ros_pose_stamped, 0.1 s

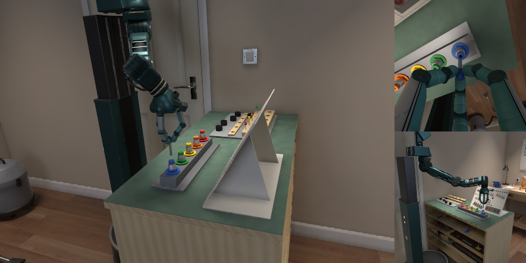R 459 -437 1023, 0 0 -100, -81 -59 0, 7, tips 0 -13 151, 11 6 152, -9 5 152. Base. Camera 905 -1141 1332, -41 85 -33, 91 42 -7
pose: {position: {x: 0.4595, y: -0.4366, z: 1.0225}, orientation: {x: -0.892, y: 0.451, z: 0.001, w: 0.001}}
gripper: {position: 0.0073}
thumb: {thumb_x: 0.0000, thumb_y: -0.0128, thumb_z: 0.1514}
index: {index_x: 0.0111, index_y: 0.0064, index_z: 0.1518}
middle: {middle_x: -0.0089, middle_y: 0.0052, middle_z: 0.1520}
base: {forward: 0.0000, left: 0.0000, turn_left: 0.000}

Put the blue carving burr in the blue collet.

pose: {position: {x: 0.4595, y: -0.4368, z: 1.0184}, orientation: {x: -0.892, y: 0.451, z: 0.002, w: 0.001}}
gripper: {position: 0.0000}
thumb: {thumb_x: 0.0000, thumb_y: -0.0016, thumb_z: 0.1452}
index: {index_x: -0.0044, index_y: -0.0023, index_z: 0.1417}
middle: {middle_x: 0.0064, middle_y: -0.0044, middle_z: 0.1415}
